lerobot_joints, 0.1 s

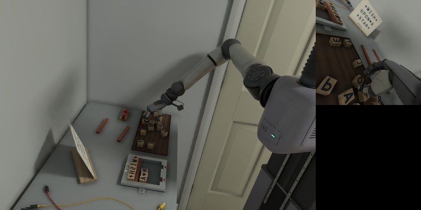R joints 41 105 93 105 83 4 -171, 349 -456 848, 5 1 -100, 100 -3 5, 29, tips 12 19 104, 20 60 105, 6 60 105, -8 34 55. Torso joints 822. Base. Camera 681 500 1495, -30 -82 -48, -95 27 14
{"j1.pos": 40.8, "j2.pos": 105.4, "j3.pos": 92.9, "j4.pos": 105.2, "j5.pos": 82.7, "j6.pos": 3.6, "j7.pos": -170.7, "grip.pos": 36, "thumb_x.pos": 12.3, "thumb_y.pos": 18.8, "thumb_z.pos": 104.5, "index_x.pos": 19.8, "index_y.pos": 60.2, "index_z.pos": 105.1, "middle_x.pos": 5.6, "middle_y.pos": 60.5, "middle_z.pos": 105.4, "ring_x.pos": -8.3, "ring_y.pos": 33.9, "ring_z.pos": 55.0, "t1.pos": 821.6, "forward.pos": 0.0, "left.pos": 0.0, "turn_left.pos": 0.0}

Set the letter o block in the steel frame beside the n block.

{"j1.pos": 52.6, "j2.pos": 103.8, "j3.pos": 82.0, "j4.pos": 104.3, "j5.pos": 64.5, "j6.pos": 5.2, "j7.pos": -154.5, "grip.pos": 36, "thumb_x.pos": 12.1, "thumb_y.pos": 18.6, "thumb_z.pos": 104.5, "index_x.pos": 19.8, "index_y.pos": 60.3, "index_z.pos": 105.1, "middle_x.pos": 5.5, "middle_y.pos": 60.7, "middle_z.pos": 105.4, "ring_x.pos": -8.2, "ring_y.pos": 33.9, "ring_z.pos": 55.1, "t1.pos": 821.9, "forward.pos": 0.0, "left.pos": 0.0, "turn_left.pos": 0.0}
